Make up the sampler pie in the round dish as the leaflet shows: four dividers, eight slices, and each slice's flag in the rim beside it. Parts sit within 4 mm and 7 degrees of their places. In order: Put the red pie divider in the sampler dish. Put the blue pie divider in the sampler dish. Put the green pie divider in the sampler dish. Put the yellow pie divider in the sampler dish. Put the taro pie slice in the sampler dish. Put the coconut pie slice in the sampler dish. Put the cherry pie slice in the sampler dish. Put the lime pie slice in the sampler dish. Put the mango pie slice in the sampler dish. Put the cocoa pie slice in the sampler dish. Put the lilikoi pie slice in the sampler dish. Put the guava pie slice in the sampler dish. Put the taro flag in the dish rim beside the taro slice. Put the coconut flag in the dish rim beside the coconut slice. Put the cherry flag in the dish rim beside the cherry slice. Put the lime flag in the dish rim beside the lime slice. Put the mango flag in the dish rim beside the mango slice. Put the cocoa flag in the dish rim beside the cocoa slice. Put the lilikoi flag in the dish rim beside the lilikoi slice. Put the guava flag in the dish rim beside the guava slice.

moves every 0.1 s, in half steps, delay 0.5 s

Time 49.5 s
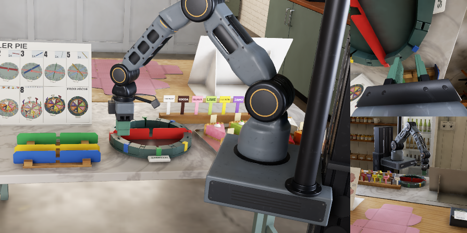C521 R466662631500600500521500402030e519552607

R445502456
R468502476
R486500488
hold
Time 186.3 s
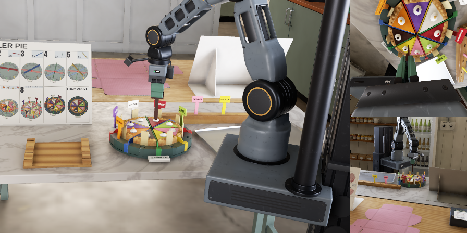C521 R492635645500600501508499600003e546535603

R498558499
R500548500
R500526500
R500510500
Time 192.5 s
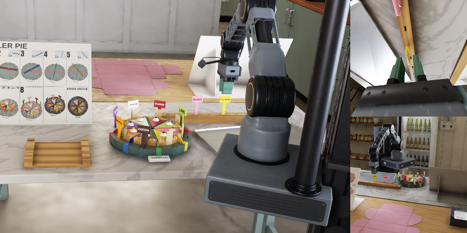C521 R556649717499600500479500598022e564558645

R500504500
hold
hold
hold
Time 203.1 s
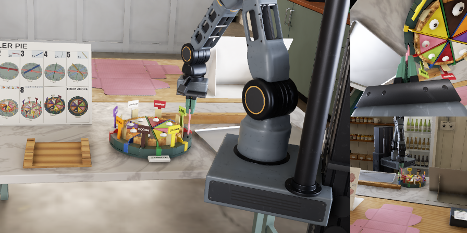C521 R522648652500600500401500517003e554534607

R499502502
R501506503
R501512503
R500516500
R500522500
R500526500
R500526500
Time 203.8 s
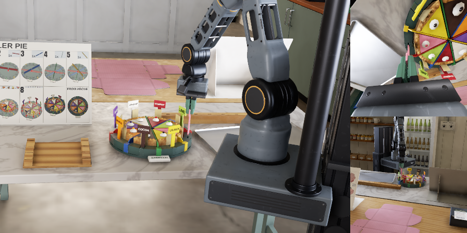C521 R522648652500600500401500516003e553534608

R500524500
R500518500
R500512500500500500513
hold
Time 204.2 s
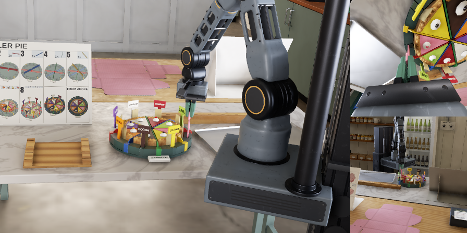C521 R522651653500600500401500517003e552535610

hold
hold
hold
hold
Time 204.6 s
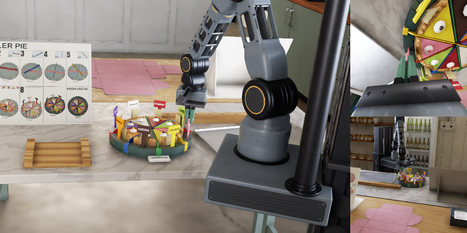C521 R522656653500600500401500517003e550537613

R500498500
R500486500
R500468500500500500534
R500436500
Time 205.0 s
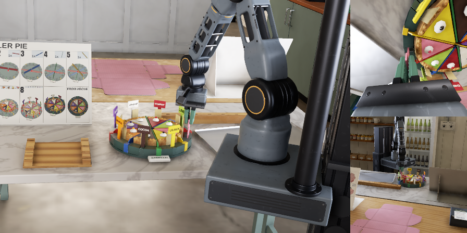C521 R522657653500600500401500517011e549538614

R499406502
R499396502
R500408500
R500436500
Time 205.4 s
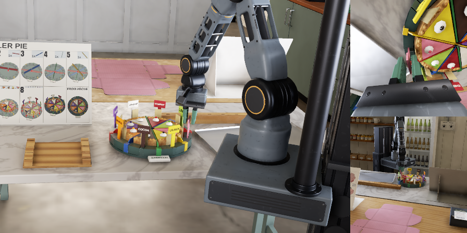C521 R522656653500600500401500517016e550537613

R502466501
hold
R500496500
hold
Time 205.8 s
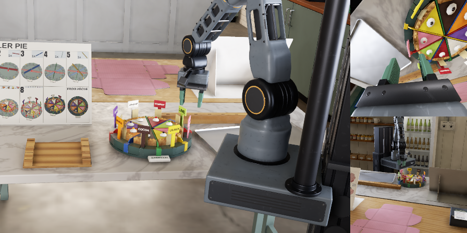C521 R522641653500600500401500517047e557532602

R500500500
hold
hold
hold
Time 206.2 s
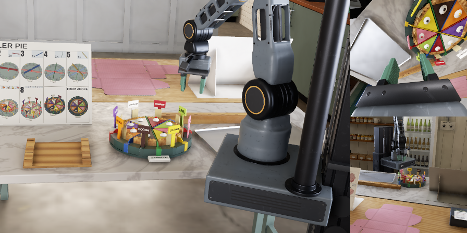C521 R522629653500600500401500516050e561530597

hold
hold
hold
hold
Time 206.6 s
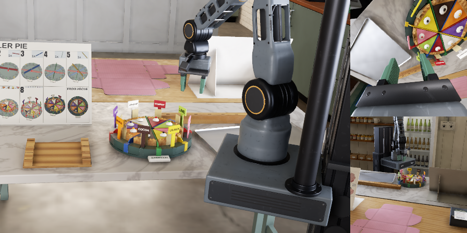C521 R522629653500600500401500516050e561530597

hold
hold
hold
hold
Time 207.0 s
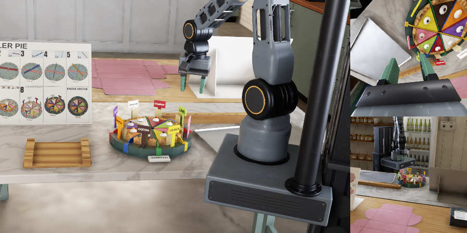C521 R522629653500600500401500516050e561530597

hold
hold
hold
hold
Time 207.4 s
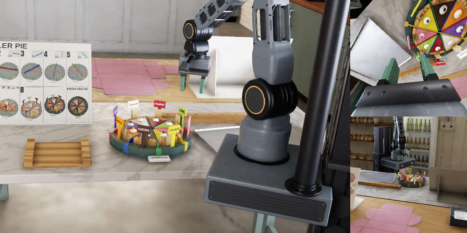C521 R522629653500600500401500516050e561530597

done
